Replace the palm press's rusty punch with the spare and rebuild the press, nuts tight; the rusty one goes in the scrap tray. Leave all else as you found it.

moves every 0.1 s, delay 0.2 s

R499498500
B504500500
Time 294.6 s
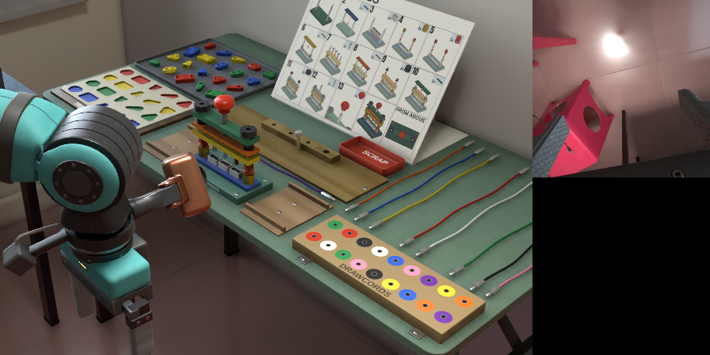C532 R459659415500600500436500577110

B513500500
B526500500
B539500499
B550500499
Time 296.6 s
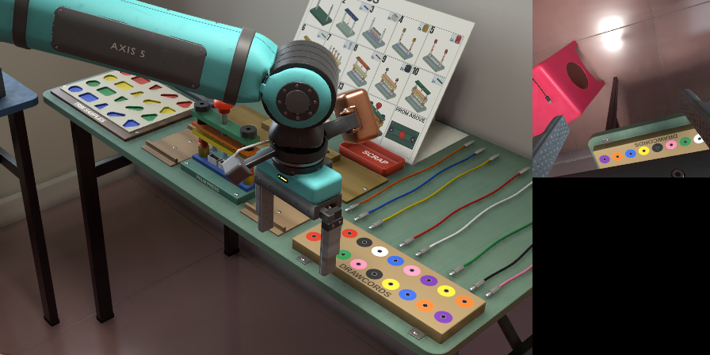C532 R511659458500600500437500577110

hold
R497493509
R495487521
R492479538
R489476551500499500500
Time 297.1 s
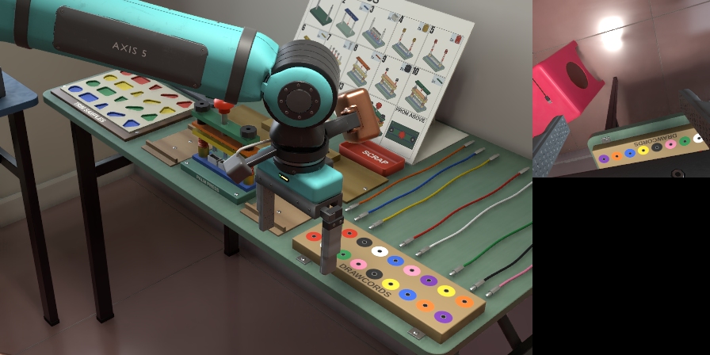C532 R511658460500600500437500577110

R487477561500491500500
R486480565500482500500
R485486568501473500500
R486491569501468500465
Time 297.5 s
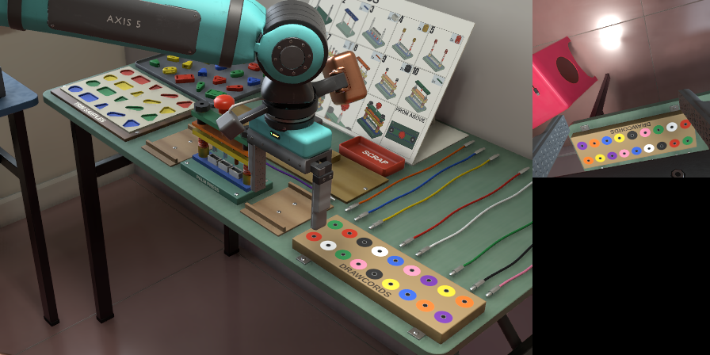C532 R507651478500600500431500572110

R486495570501466500500
R485497570501466500500
R485498570501466500500
R485499570501466500500
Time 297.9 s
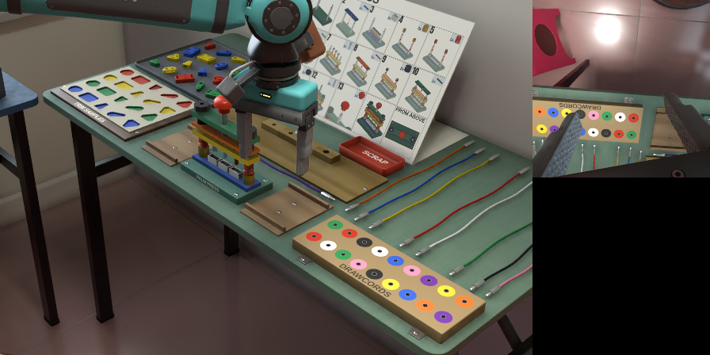C532 R503648501500600499410500543075

R486500570501465501500
R486500570501465501500
R486500570501465501500
R485499570501466500500
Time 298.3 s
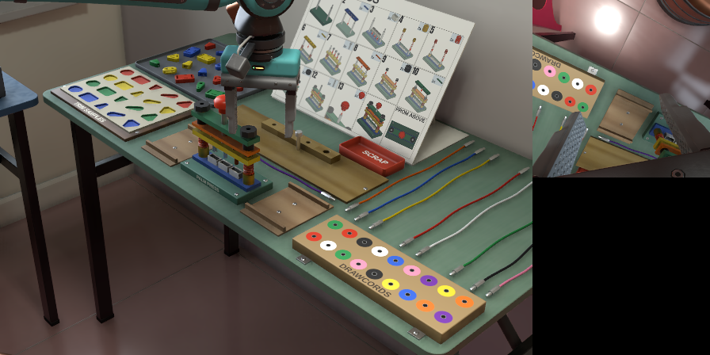C532 R498648524500600500400500505075

R485499570501466500500
R485499570501466500500
R486500570501466500500
R487500567500467501500
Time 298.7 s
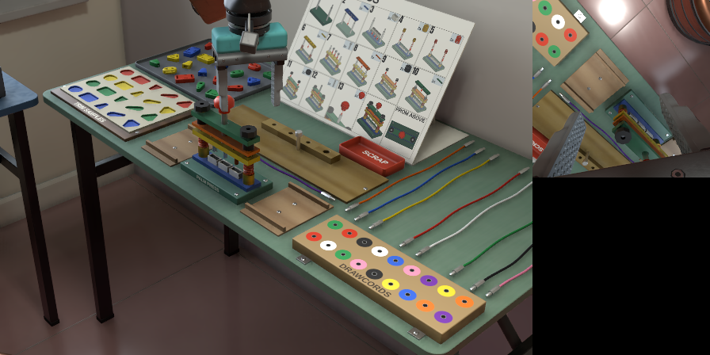C532 R494648547500600500406500467075

R489500556500472500500
R491499542500479500500
R494499524500488500500
R497499511
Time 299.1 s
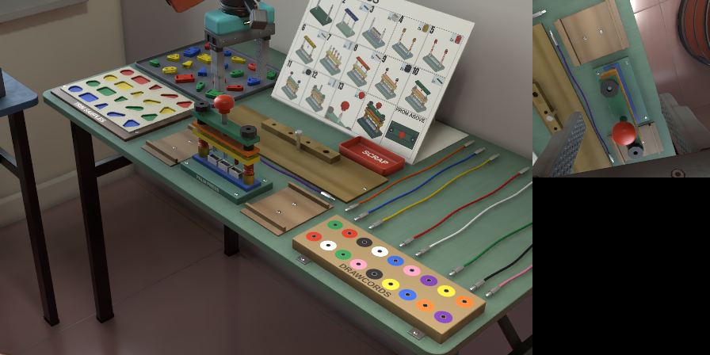C532 R490649566500600499422500438075

hold
hold
R500499499501500500500
hold
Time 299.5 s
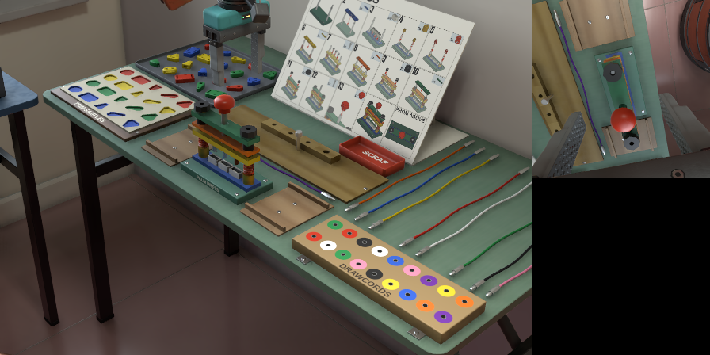C532 R489649569500600499425500434075

hold
R496504505500500500477
R492511512
R486523521
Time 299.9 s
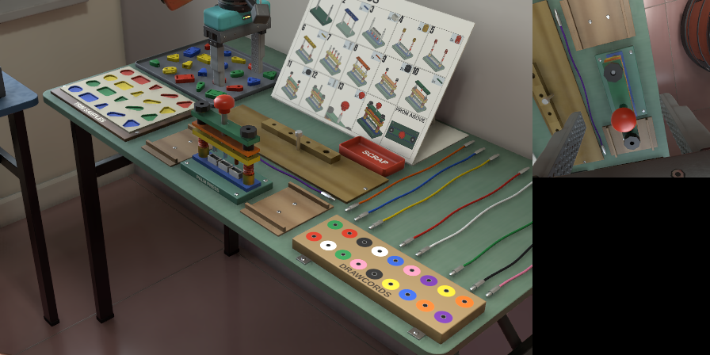C532 R489649569500600500425500434063

R482531527
R482535526
R485535521
R491531513
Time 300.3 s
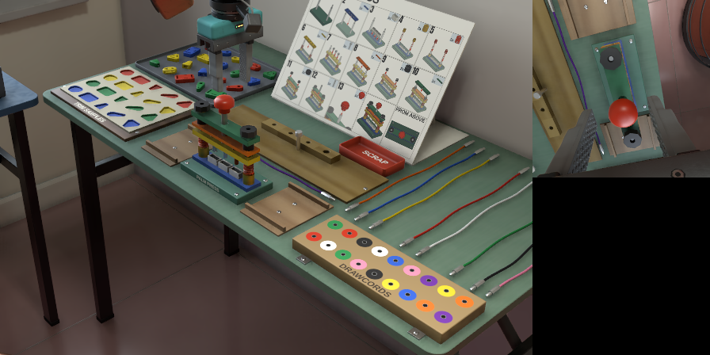C532 R484658577500600499425500434052

R495526506
R498517502
hold
hold
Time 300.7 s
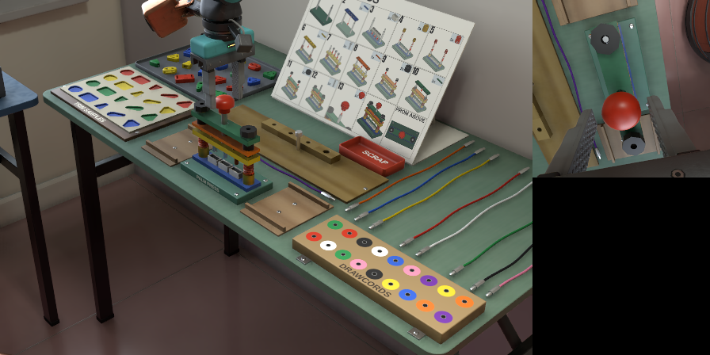C532 R482667580500600499425500434052

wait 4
R499498499
hold
R499497499
R499498499
hold
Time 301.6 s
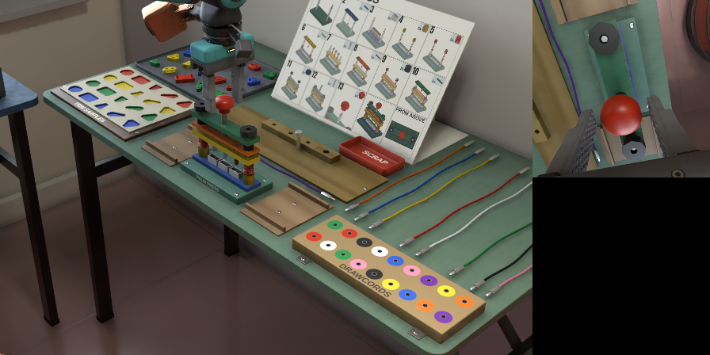C532 R482668580500600500425500434052

hold
R499500499
hold
R499501500
hold
